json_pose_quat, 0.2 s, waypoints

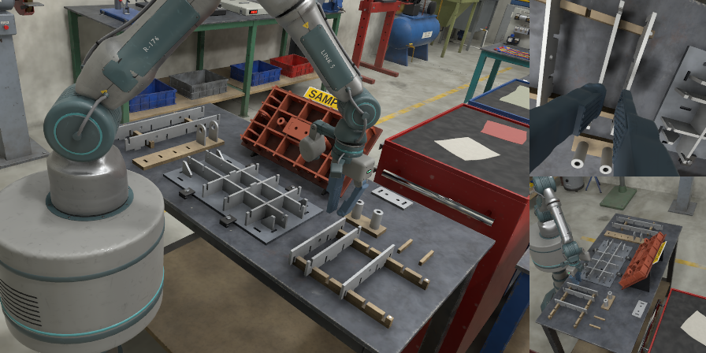R 349 -438 132, 0 1 -100, 25 97 1, 15. Base. Camera -545 -656 692, 80 36 -49, 47 -88 12
{"arm": {"position": [0.349, -0.438, 0.132], "rotation": [0.001, 0.127, 0.992, 0.004], "gripper": 0.015}, "base": [0.000, 0.000, 0.000]}

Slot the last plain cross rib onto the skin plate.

{"arm": {"position": [0.341, -0.456, 0.093], "rotation": [0.000, 0.128, 0.992, -0.001], "gripper": 0.014}}
